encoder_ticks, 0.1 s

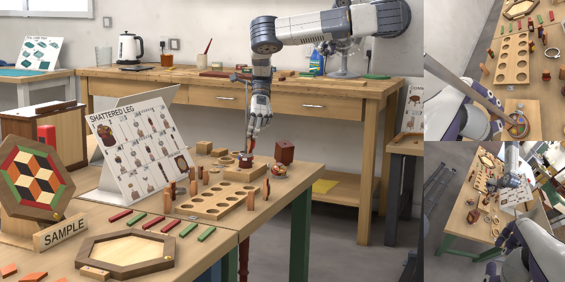R joints 98 90 -94 118 -61 68 131, 400 -331 369, 0 0 -100, 32 95 0, 16, tips 17 25 106, 17 69 108, 7 43 74, -10 40 66, -22 39 60. L joints 82 18 -115 84 83 -96 -165, 505 159 138, 18 4 -98, 53 -85 6, 9, tips 15 -33 124, 24 -53 125, 6 -61 125, -10 -43 56, -22 -42 51. Torso joints 818. Base. Camera -304 1989 587, 45 -86 -23, -88 -47 0
3164,3075,981,3388,1352,2819,3544,16,17,25,106,17,69,108,7,43,74,-10,40,66,-22,39,60,2979,2250,739,3003,2989,950,171,9,15,-33,124,24,-53,125,6,-61,125,-10,-43,56,-22,-42,51,818,0,0,2048

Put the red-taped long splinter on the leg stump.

3164,3075,981,3388,1352,2819,3544,17,17,24,106,17,69,108,7,43,75,-10,40,66,-21,39,60,2975,2248,737,2999,2987,953,170,0,15,-41,122,23,-52,125,6,-54,123,-10,-43,56,-22,-42,51,818,0,0,2048
